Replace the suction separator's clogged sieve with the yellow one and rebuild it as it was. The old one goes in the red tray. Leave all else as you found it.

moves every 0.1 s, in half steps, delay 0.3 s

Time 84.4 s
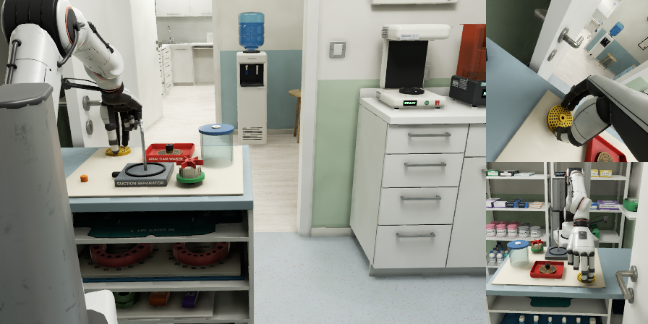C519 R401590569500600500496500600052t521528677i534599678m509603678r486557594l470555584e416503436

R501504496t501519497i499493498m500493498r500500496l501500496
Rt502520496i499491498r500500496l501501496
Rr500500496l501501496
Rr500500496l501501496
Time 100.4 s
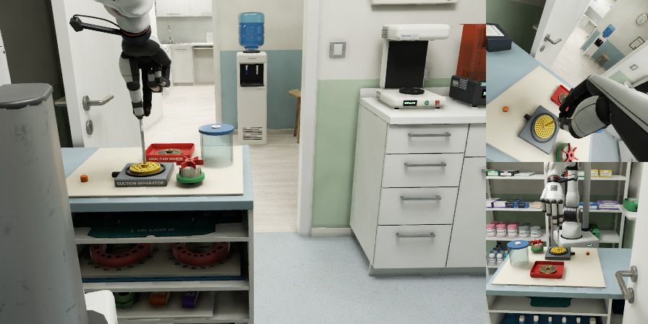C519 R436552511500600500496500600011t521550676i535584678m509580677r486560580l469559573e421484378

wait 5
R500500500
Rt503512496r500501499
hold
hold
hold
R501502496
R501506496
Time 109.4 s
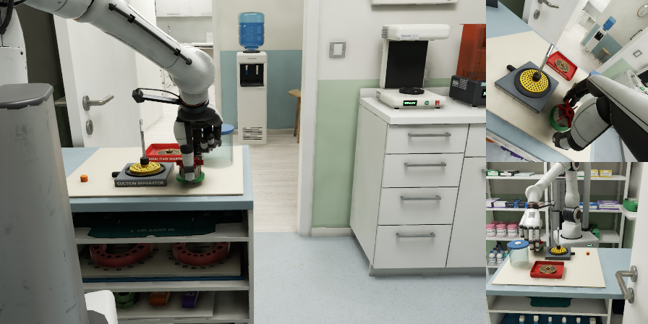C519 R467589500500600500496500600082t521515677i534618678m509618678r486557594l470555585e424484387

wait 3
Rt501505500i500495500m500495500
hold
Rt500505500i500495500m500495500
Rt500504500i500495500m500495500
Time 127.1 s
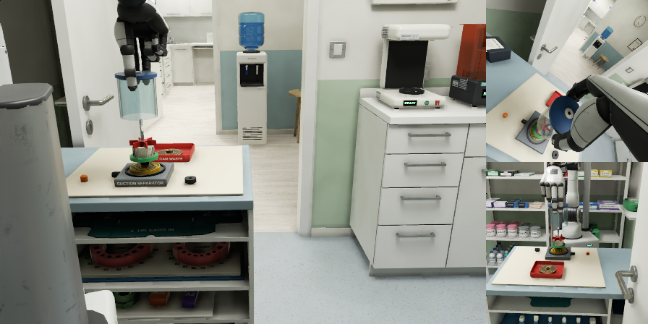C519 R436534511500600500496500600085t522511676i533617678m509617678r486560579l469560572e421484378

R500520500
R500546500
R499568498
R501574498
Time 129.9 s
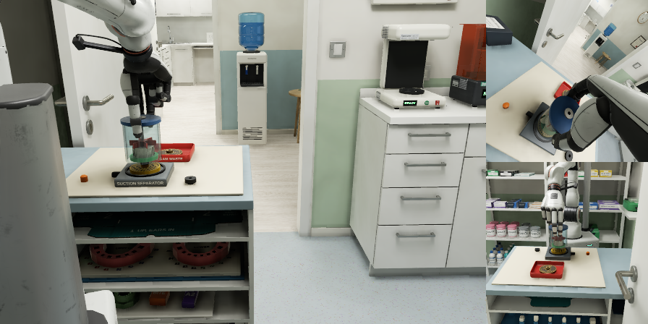C519 R436562511500600500496500600085t521511676i534617678m509617678r486561580l469560572e421484379

R499508498t501514500i499493500
R500510500
R500508500
R500508500
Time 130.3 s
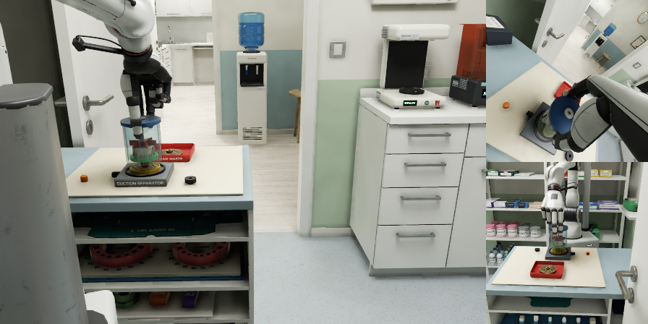C519 R436563511500600500496500600085t521511676i534617678m509617678r486561580l469560572e421484379

R501508498
R501508498
R499508498
R499508498
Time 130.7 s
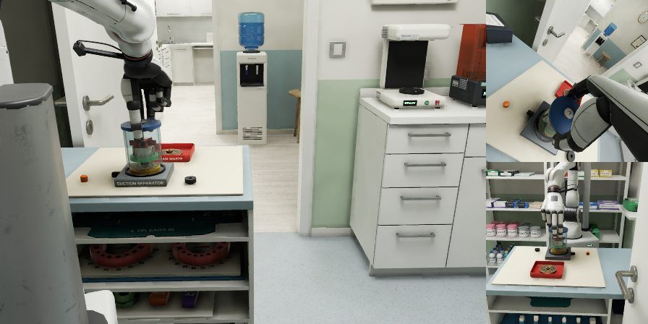C519 R436565511500600500496500600085t521511676i534617678m509617678r486561580l469560572e421484379

R500508500t502515500m500493499
R500508500
R499508498
R499508498
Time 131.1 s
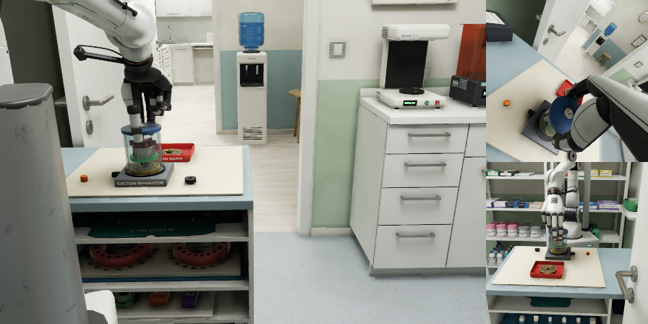C519 R436567511500600500496500600085t521511676i534617678m509617678r486561580l469560572e421484379

R502506499
hold
R499500498
hold
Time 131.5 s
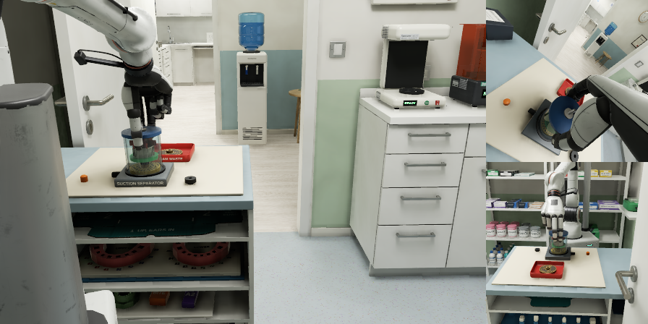C519 R436570511500600500496500600085t522511677i534618678m509617678r486561580l469560572e421484380

hold
Rt500507500i500496500m500496500
Rt500499500i500499500m500499500
R499498498i500501500m500501500
R499496498t500499500i500502500m500502500
Rt500498500i500502500m500502500
R500492500t500497500i500503500m500503500
R500476500t500492500i500509500m500510500r500499502l501497503
R500456500t500495500r500497509l500498504
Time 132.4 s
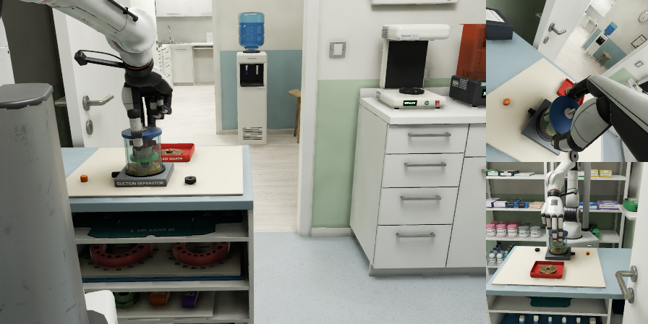C519 R436569511500600500496500600088t522509677i534619678m509619678r486561580l469560572e421484380

R502436499t500498500r500499507l501497508
R503424497r500499504l501499505
R515434494r500500503
R530452490l500500502
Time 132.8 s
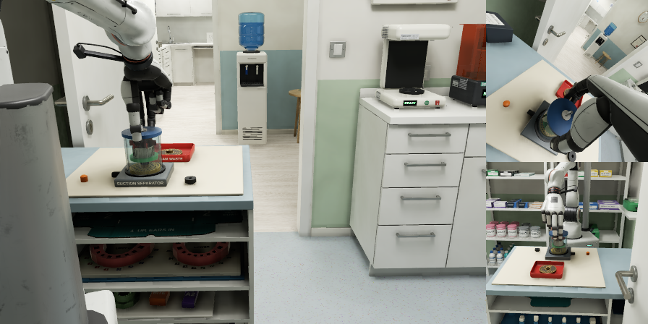C519 R436564511500600500496500600103t522503677i534628678m509628678r486559583l469558575e421484379

R555476483r500500503l500500502
R576496475r500500503l500500502
R578522475r500500503l501500502
R568544477l501500502
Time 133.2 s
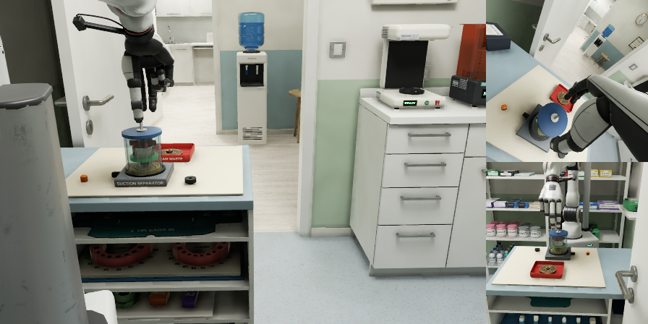C519 R439551510500600500496500600104t521504677i534629678m509629678r486558589l469556580e420484377

R553570481r500499502
R541588485l500499501
R534594487
R528586488
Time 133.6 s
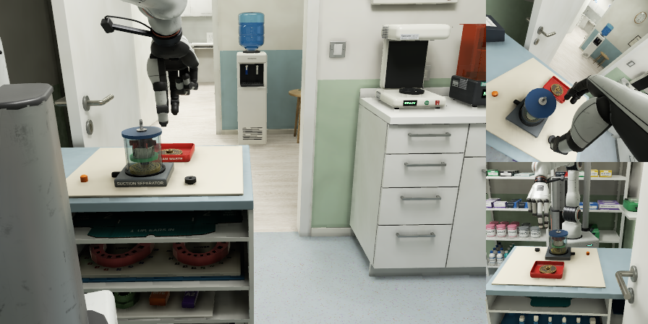C519 R455555504500600500496500600104t521504677i534629678m509629678r486558592l470556583e420484378

R525570491
R521558492
R513538494
R507524496
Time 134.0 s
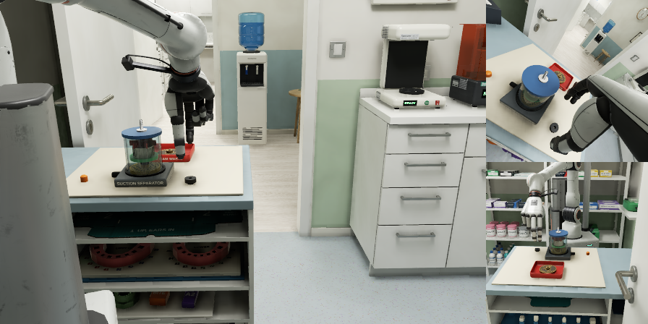C519 R463574502500600500496500600104t522504677i534629678m509629678r486557594l469555584e422484382

R503510497
hold
hold
hold
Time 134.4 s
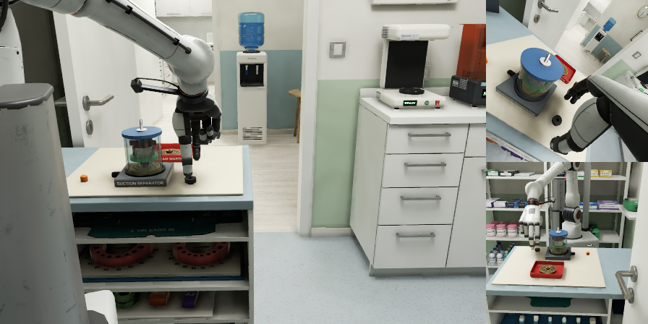C519 R466584501500600500496500600104t522504677i534629678m509629678r486557594l469555584e424484385

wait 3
R498504499t500505500i500495500m500494500
R498510499t500511500i500489500m500489500
R499514498t500512500i500489500m500488500
R499516498500502500500t500511500i500489500m500488500
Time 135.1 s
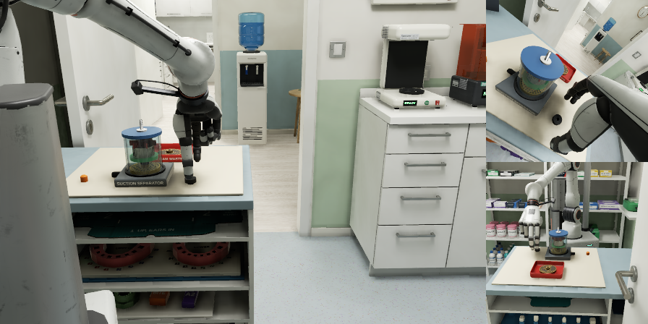C519 R467584501500600500496500600104t522504677i534629678m509629678r486557594l469555584e424484385

R499518498t500510500i500488500m500488500
R498518499t500510500i500488500m500488500
R499514498t500509500i500488500m500488500
R499512498t500509500i500489500m500494500
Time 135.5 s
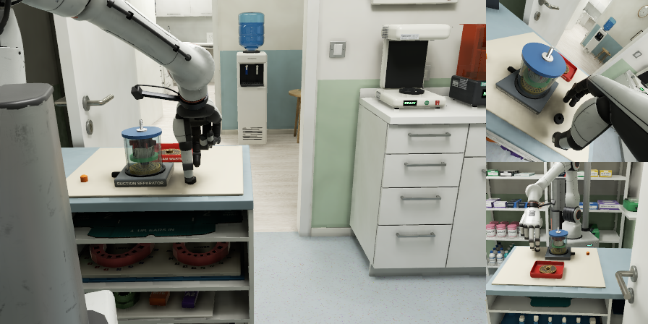C519 R467587500500600500496500600079t522516677i534616678m509616678r486557594l469555584e424484386

R499510498t500510500i500494500m500494500
R499508498t500500499i500498500m500498500l501500500
R499506498t500504499i500496499m500494499r500500498l501501498
Rt500503500i500499500m500498500r499500500l501500500
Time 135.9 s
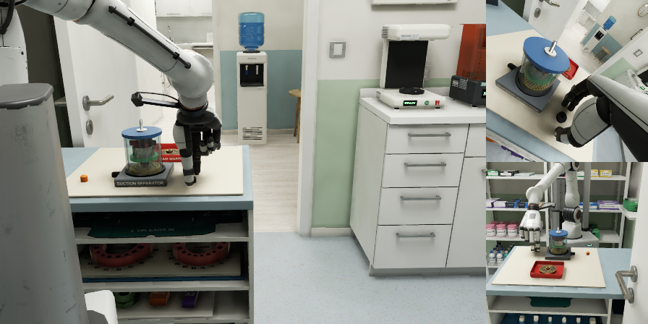C519 R466590500500600500497500600052t522528677i534600678m509601678r486557594l469555584e425484387

Rt500504500i500498500m500498500
Rt499499500i500501500m500501500r500500501
Rt499501500l500500501
R500500500
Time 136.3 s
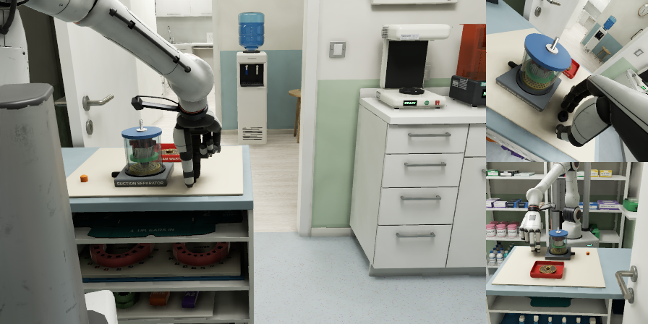C519 R466592500500600500497500600041t522534676i534596678m509596678r486557593l470556583e425484388

Ri500498500m500497500
Rt500504500i500496500m500495500
Rt500504500i500496500
Rt500504500i500496500m500495500
Rt500503500i500496500m500495500
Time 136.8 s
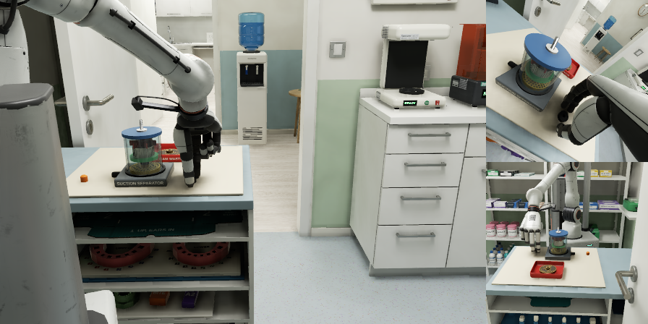C519 R466592500500600500497500600038t521536676i534596678m509595678r486557594l470555585e425484388

Rt500503500i500496500m500495500
Rt500503500i500496500m500495500
Rt500504500i500496500m500495500
Rt500504500i500496500m500495500
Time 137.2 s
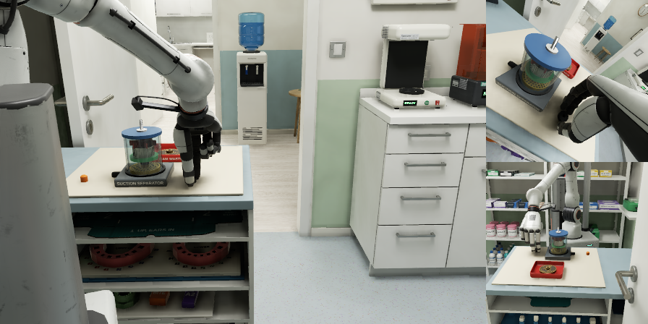C519 R466592500500600500497500600028t521541676i534590678m509589678r486557594l470555585e425484388

Rt500501500i499500500m500499500
Rt500505498i499498499m500498498r500500499l500500499
Rt501510497i499496498m500496497r500500496l501500496
R499496498t501513497i499495499m500495498l501501496
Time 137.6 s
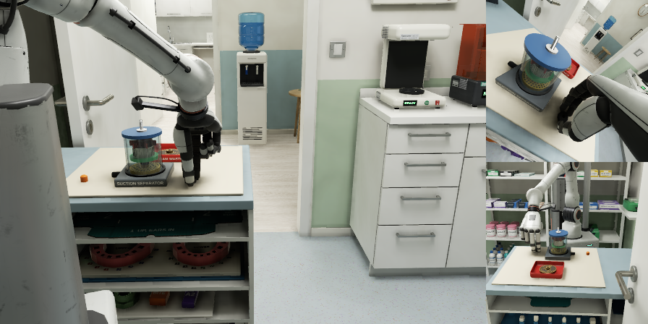C519 R466592500500600500497500600022t521542677i534587678m509584678r486557594l470555585e425484388

R498478499t501512497r500500496l501501496
R498458501i499494498r500500496l501501496
R490434503m499494498r500500496
R483414507r500501496l500501497
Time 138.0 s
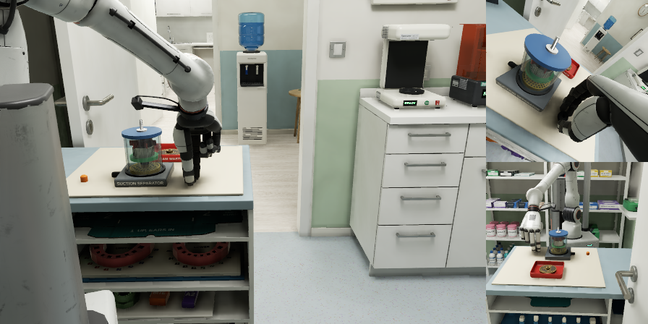C519 R466591500500600500497500600020t522544676i533587678m509584678r486557590l470556581e425484387

R477406508r500501496l500501497
R472406510
R464406512t500511497r499501496l500501497
R458410513
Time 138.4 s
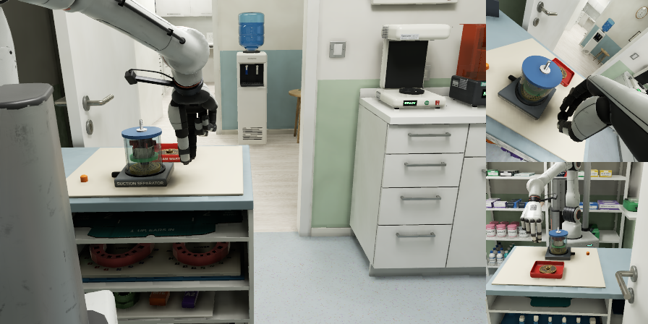C519 R464576501500600500497500600020t522544676i533587678m509584678r486558585l470557577e422484383

R447428519
R435442522r500502498l500501499
R433464522
R437478521
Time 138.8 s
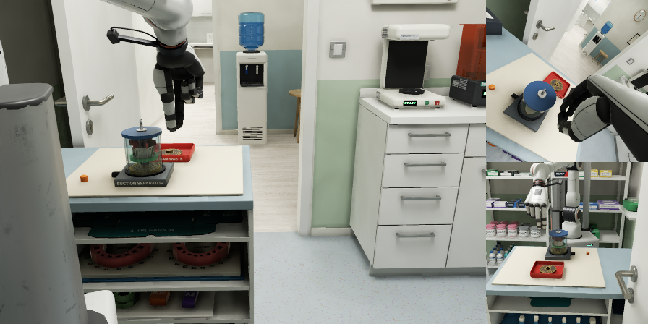C519 R455556504501600500497500600020t521544676i533586677m509584678r486558581l469559573e420484378

R445492519
R454500514
R471508508
R485512504
